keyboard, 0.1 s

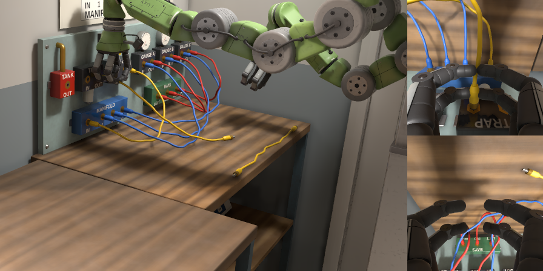R 193 448 1836, -27 95 14, -45 0 -89, 23, tips 19 -19 131, 18 19 131, -18 19 130, -18 -19 131. L -220 411 1592, 1 100 -1, -44 -1 -90, 0, tips 19 9 130, 18 -6 129, -18 -12 129, -18 11 128. Base. Camera 589, 3 32 95, 100 -9 0

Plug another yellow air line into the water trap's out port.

L> a2 w1
